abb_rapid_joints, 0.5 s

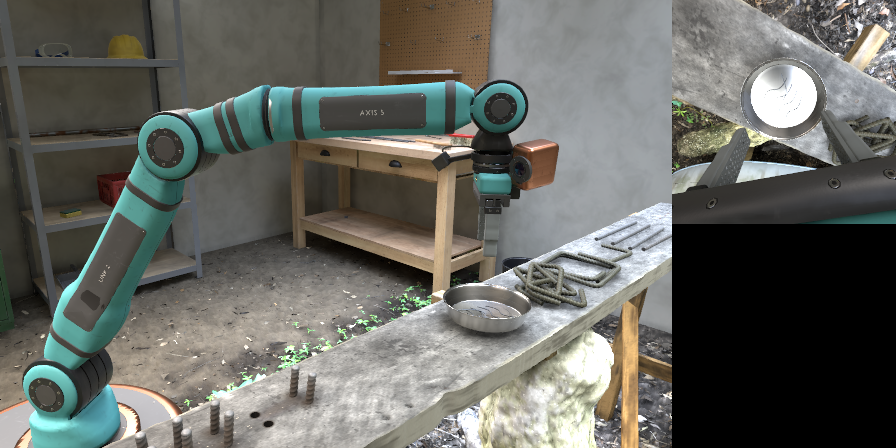R joints 6 27 61 0 92 -1, 913 -93 150, 0 0 -100, 10 100 0, 80. Camera 716 -947 419, -7 96 -27, 100 7 -1
MoveAbsJ [6.3,26.7,61.0,0.1,92.2,-0.7], vmax, fine, tool0;
g_MoveTo 80.0;

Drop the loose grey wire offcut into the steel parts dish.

MoveAbsJ [6.3,26.7,60.6,0.1,92.6,-0.8], vmax, fine, tool0;
